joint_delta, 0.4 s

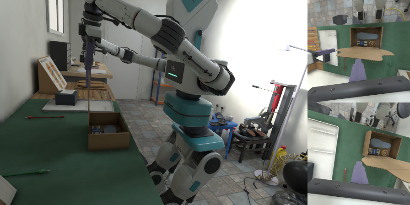R joints 96 36 -78 72 -79 98 -142, 553 -185 202, 0 24 -97, -2 97 24, 0. L joints 115 15 -87 58 -66 96 -122, 551 46 331, 7 -27 -96, -17 94 -28, 0. Torso joints 314. Base. Camera 538 824 422, -34 -90 -27, -94 31 12

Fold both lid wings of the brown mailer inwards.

R500499500498500500499500 L494524479553509468517500 B500500500
